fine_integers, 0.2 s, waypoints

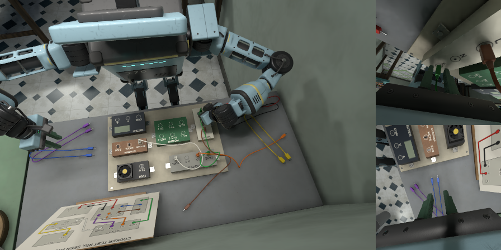R 400 -358 224, 0 18 -98, 100 0 1, 25. L 284 226 65, -53 -31 -79, 51 -86 0, 25. Base. Camera 718 82 932, -40 7 -91, 16 99 0
40032,-35812,22405,-21278,-21352,-1939,2543,28371,22624,6515,27220,7401,-9390,2494,0,0,0

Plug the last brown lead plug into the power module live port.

40061,-35782,22451,-21277,-21351,-1937,2543,30690,24072,9986,27181,7358,-9336,2494,38,3,-1
